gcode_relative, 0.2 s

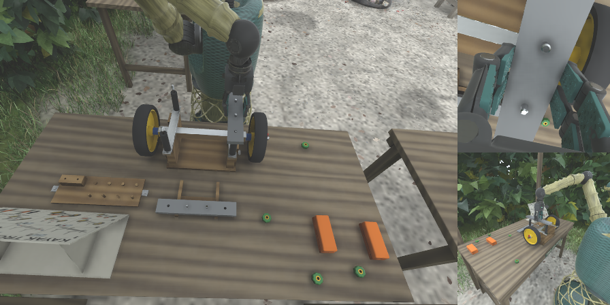R 609 -21 262, 0 3 -100, 11 99 3, 49. Base. Camera 1142 -130 768, -57 11 -82, 9 99 8

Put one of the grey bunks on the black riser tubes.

G91 G1 X0.0 Y-0.6 Z-6.3 A0.7 B0.2 C0.0 S34.7
